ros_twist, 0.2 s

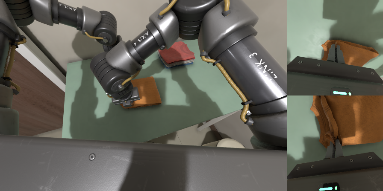R 369 87 40, 22 -3 -97, 25 -96 9, 5. L 501 127 41, -11 -11 -99, 25 -96 8, 3. Base. Camera 118 3 527, 51 3 -86, 5 -100 0

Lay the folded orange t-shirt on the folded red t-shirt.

right_twist: {linear: {x: 0.005, y: -0.030, z: -0.001}, angular: {x: 0.01, y: 0.00, z: -0.09}}
right_gripper: {position: 0.000}
left_twist: {linear: {x: 0.013, y: -0.045, z: -0.003}, angular: {x: 0.01, y: 0.00, z: -0.08}}
left_gripper: {position: 0.000}
cmd_vel: {linear: {x: 0.001, y: 0.000}, angular: {z: 0.14}}
